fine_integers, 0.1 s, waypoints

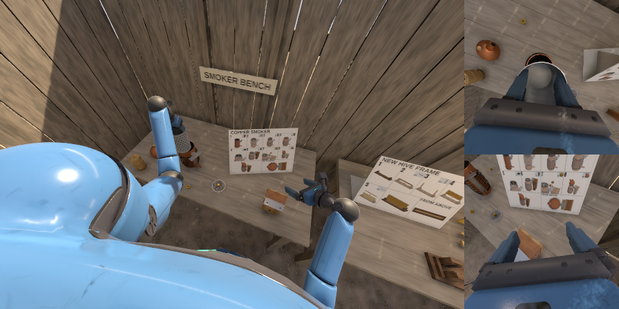R 511 -120 256, 53 55 -64, 72 -70 0, 94. L 556 536 317, 33 7 -94, 20 -98 0, 53. Base. Head 23 52. Camera 100 29 904, 57 24 -79, 39 -92 0
51105,-12045,25574,-23799,-10096,-11110,9400,55635,53574,31737,-30476,-3136,-5222,5280,0,0,0,3967,9105

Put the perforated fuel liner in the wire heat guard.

51096,-12026,25608,-23714,-10152,-11076,9400,56789,53728,31701,-30474,-3133,-5223,6225,7,-36,2,3967,9105
